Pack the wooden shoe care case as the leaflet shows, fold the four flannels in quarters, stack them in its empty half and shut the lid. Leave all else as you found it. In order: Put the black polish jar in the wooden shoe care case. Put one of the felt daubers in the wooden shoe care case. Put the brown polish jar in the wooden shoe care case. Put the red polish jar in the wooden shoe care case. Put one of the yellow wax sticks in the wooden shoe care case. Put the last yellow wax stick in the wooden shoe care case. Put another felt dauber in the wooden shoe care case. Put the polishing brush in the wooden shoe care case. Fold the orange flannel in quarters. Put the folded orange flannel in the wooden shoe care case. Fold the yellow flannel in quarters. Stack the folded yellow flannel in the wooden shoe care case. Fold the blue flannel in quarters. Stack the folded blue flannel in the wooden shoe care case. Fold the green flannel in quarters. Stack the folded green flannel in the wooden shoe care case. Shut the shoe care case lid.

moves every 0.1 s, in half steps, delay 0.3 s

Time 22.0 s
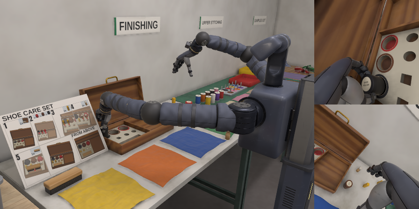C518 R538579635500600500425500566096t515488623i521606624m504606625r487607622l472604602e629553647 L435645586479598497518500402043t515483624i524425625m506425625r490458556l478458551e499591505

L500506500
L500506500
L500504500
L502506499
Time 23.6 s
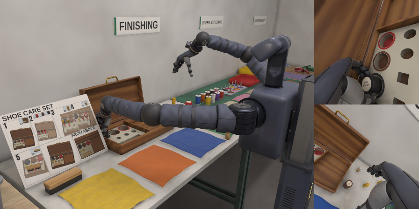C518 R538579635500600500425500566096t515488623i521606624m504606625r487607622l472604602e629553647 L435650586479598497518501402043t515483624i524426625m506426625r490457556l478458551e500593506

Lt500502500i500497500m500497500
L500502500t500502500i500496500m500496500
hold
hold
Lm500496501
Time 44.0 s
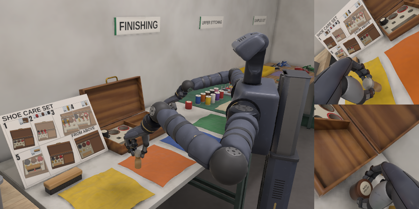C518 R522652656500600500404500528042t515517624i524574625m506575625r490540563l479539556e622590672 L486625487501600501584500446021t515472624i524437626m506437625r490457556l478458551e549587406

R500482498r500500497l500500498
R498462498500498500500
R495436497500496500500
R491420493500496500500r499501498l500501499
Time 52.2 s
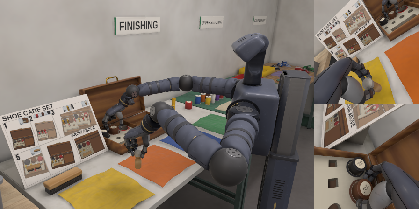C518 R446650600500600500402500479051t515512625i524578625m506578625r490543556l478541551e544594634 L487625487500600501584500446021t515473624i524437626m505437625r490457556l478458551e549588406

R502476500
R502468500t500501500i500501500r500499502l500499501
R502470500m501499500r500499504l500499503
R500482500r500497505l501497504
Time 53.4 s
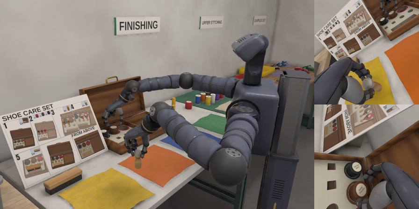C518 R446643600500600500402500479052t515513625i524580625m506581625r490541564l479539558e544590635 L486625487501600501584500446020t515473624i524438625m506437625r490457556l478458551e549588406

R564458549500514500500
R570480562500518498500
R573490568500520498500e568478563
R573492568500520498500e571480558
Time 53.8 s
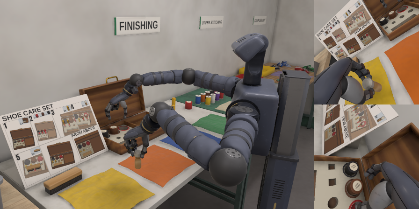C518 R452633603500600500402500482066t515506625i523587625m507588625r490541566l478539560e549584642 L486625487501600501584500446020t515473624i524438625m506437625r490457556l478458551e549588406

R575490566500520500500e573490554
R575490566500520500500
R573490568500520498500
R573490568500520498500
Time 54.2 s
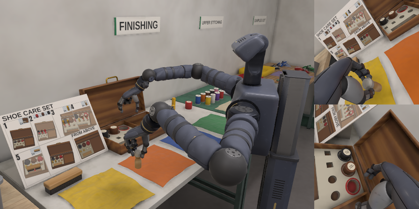C518 R468630617500600500400500496066t515506625i523587625m506588625r490541566l478539560e564580655 L486625487501600501584500446020t515473624i524438625m506437625r490457556l478458551e549588406

R573490568500520498500
R571490568500520500500
R569494570500518500500
R570496572500516498500
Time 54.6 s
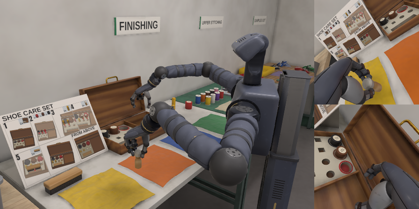C518 R483628631500600500401500511066t515506625i523587625m506588625r490541566l478539560e580580665 L486625487501600501584500446020t515473624i524438625m506437625r490457556l478458551e549588406

R566498575500516498500
R564500577500514498500
R563502580500514500500
R563504580500514500500
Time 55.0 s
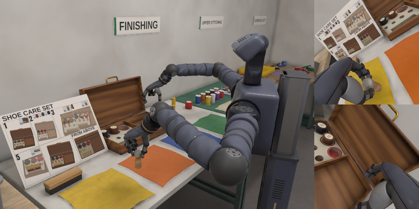C518 R499626646500600500403500524066t515506625i523587625m506588625r490541566l478539560e598582671 L487625487501600501584500446020t515473624i524438625m506437625r490457556l478458551e549588406

R562504578500514498500
R560502578500514498500
R560502578502514500500
R562502578502514500500
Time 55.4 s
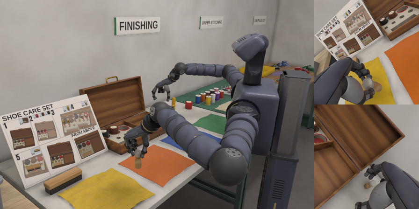C518 R512626663500600499406500535066t515506625i523587625m506588625r490541566l478539560e614585673 L487625487501600501584500446020t515473624i524438625m506437625r490457556l478458551e549588406

R563502580500514500500
R563502580500514500500
R560502578500514500500
R560502578500514500500
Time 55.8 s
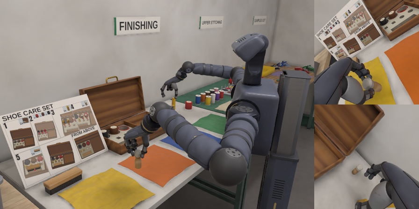C518 R525627679500600500410500544066t515506625i523587625m506588625r490541566l478539560e628587671 L486625487501600501584500446020t515473624i524438625m506437625r490457556l478458551e549588406

R563502580500514500500
R563502580502514500500e531514489 Le498500500
R562504578502514498500
R560506578500514500500
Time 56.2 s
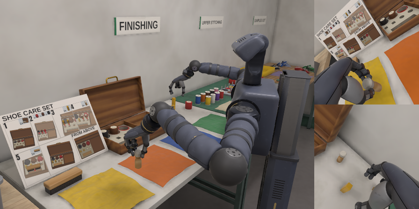C518 R538627696500600499415500553066t515506625i523587625m506588625r490541566l478539560e638589669 L487625487501600501584500446020t515473624i524438625m506437625r490457556l478458551e549588406

R558518576500514500500
R553530569500512500500
R538550549
R519562530502504500500
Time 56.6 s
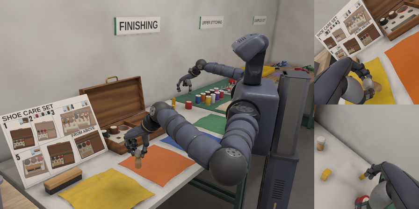C518 R552628713500600499421500562066t515506625i523587625m506588625r490541566l478539560e644591667 L486625487500600501584500446020t515473624i524438625m506437625r490457556l478458551e549588406

R506556515502502500500
R503538508
R500520502
R500506500
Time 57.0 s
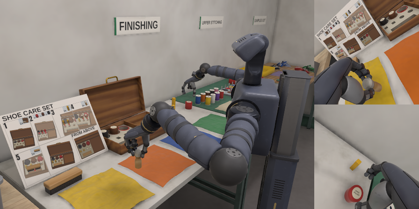C518 R560638724500600499425501566066t515506625i523587625m506588625r490541566l478539560e646592666 L487625487500600501584500446020t515473624i524438625m506437625r490457556l478458551e549588406

hold
hold
hold
R500516498
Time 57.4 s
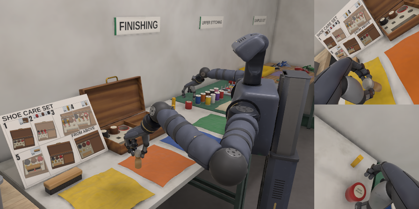C518 R560643725500600500425500566066t515506625i523587625m506588625r490541566l478539560e646591666 L487625487501600501584500446020t515473624i524438625m506437625r490457556l478458551e549588406

R500532498
R502540498
R502536498
R502524498
R500508498
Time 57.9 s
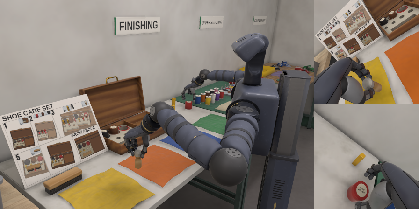C518 R560648725500600500425500566066t515506625i523587625m506588625r490541566l478539560e646591666 L487625487501600501584500446020t515473624i524438625m506437625r490457556l478458551e549588406

hold
hold
Rt500504500i500496500m500496500
Rt500505500i500495500m500495500
Rm500495500
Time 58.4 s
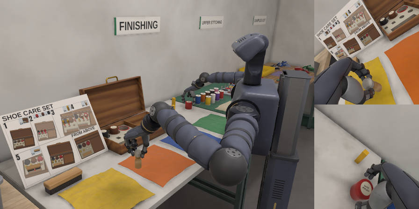C518 R560652725500600500425500566066t515506625i523587625m506588625r490541566l478539560e645591666 L487625487501600501584500446020t515473624i524438625m506437625r490457556l478458551e549588406

Rt500504500i500495500m500495500
Rt500504500i500495500m500495500
Rt500504500i500495500m500495500
Rt500504500i500495500m500495500
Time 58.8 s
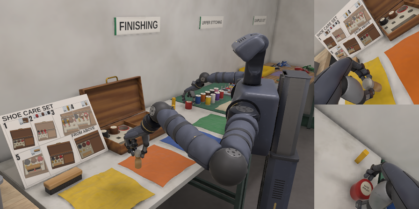C518 R561652725500600500425500566057t515511625i523583625m506583625r490541566l478539560e645591666 L487625487501600501584500446020t515473624i524438625m506437625r490457556l478458551e549588406

Rt500504500i500495500m500495500
Rt500504500i500495500m500495500
Rt500499500i500498500m500501500
Rt500508499i500497499m500497499l501500499
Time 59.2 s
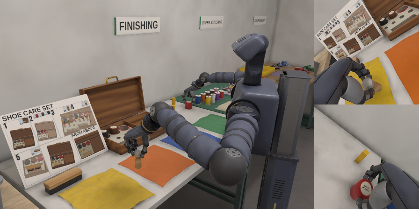C518 R561652725500600500425500566046t515515625i523576626m506577625r490541566l478539560e646591666 L487625487501600501584500446020t515473624i524438625m506437625r490457556l478458551e549588406

Rt501516497i499494499m500494498r500500497l501500497
Rt501522496i499491498m500490497
Rt501520496r500500497l501500497
Rt501520496i499489498m499489497r500500497l501501497
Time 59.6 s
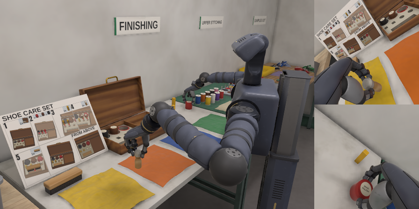C518 R561652725500600500425500566044t515516625i524574625m506575625r490541566l479539559e646591666 L487625487501600501584500446020t515473624i524438625m506437625r490457556l478458551e549588406

hold
Rr500500497l500500498
R500496500r500500497l500500498
R500478498500498500500e503510495
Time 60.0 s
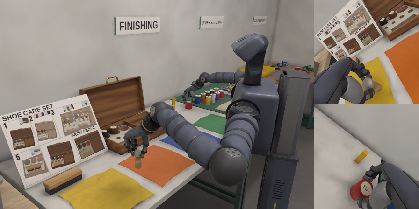C518 R561652725500600500425500566042t515517624i524574625m506575625r490541561l479539555e646591666 L487625487501600501584500446020t515473624i524438625m506437625r490457556l478458551e549588406

R500454498e508508497
R497424496500498500500t501521496r499501498l500501499
R497408490500496500500
R484408474500492500500
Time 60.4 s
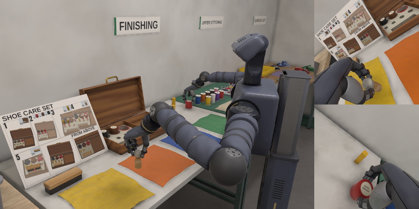C518 R560649724500600500425500566042t515517624i524574625m506575625r491540558l479540553e646592666 L486625487501600501584500446020t515473624i524438625m506437625r490457556l478458551e549588406

R469424454500490500500r500501499l500501499
R452454436500486500500
R440480424500484500500
R437496418500484500500
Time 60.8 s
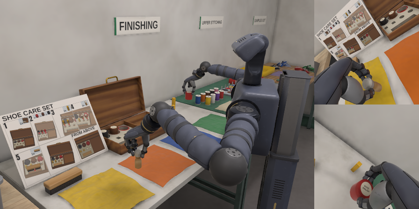C518 R558631721500600500422500563042t515517624i524574625m506575625r490541557l479541552e646592666 L487625487500600501584500446020t515473624i524438625m506437625r490457556l478458551e549588406

R437500418500484500500
R437500416500484500500
R437498418500486500500
R437500418498486500500
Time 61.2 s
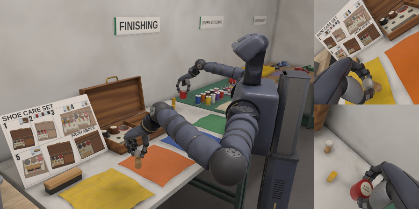C518 R546627705500600500416500554042t515517624i524574625m506575625r490542556l478541551e643591667 L486625487501600501584500446020t515473624i524438625m506437625r490457556l478458551e549588406

R437500418498484500500
R437498418500484500500
R439498416500484500500
R439498416498486500500e442484507
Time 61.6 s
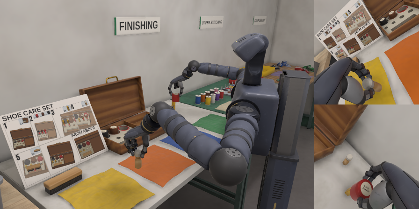C518 R532627687500600500410500544042t515517624i524574625m506575625r490542556l478541551e635589670 L486625487501600501584500446020t515473624i524438625m506437625r490457556l478458551e549588406

R437500418498486500500e436480506
R437498418500484502500e430480503
R437500418500484500500
R437498418500484500500
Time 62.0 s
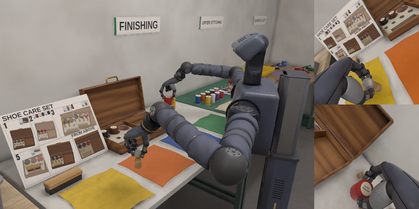C518 R519627670500600500406500534042t515517624i524574625m506575625r490542556l478541551e623587672 L486625487500600501584500446020t515473624i524438625m506437625r490457556l478458551e549588406

R437500420500484500500
R434500423500484502500
R430502426500482502500
R425504430498480500500
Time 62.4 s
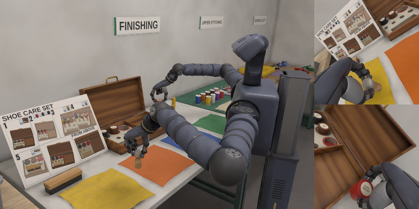C518 R505627652500600500402500522042t515517624i524574625m506575625r490542556l478541551e608583672 L486625487500600501584500446020t515473624i524438625m506437625r490457556l478458551e549588406

R420504437498476500500
R418506440500474500500e416490468
R416506442500474502500e415494462
R416504442500476502500
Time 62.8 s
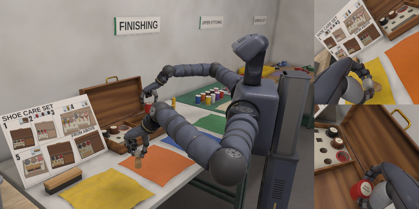C518 R490628637500600500400500508042t515517624i524574625m506575625r490542556l478541551e590581669 L486625487500600501584500446020t515473624i524438625m506437625r490457556l478458551e549588406

R418508442500476502500
R418512442500474502500
R423520447500474502500
R446542464500484500500
